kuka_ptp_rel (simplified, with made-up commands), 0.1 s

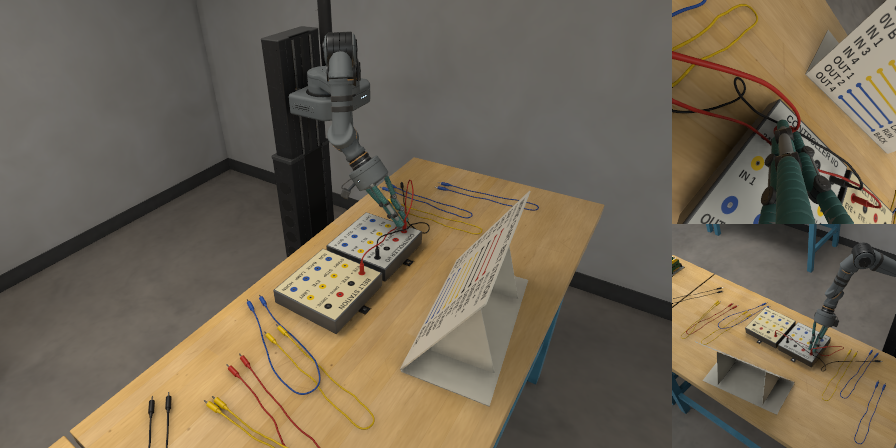R joints 27 28 56 108 -68 -39 -51, 596 -354 78, 64 3 -77, 77 0 64, 14. Torso joints 866. Base. Camera 1148 -1335 832, -52 64 -56, 80 60 -5

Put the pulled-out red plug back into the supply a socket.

PTP_REL {A1 -0.21, A2 0.17, A3 0.32, A4 -0.02, A5 0.51, A6 -0.03, A7 -0.57}
GRIP(0.0)
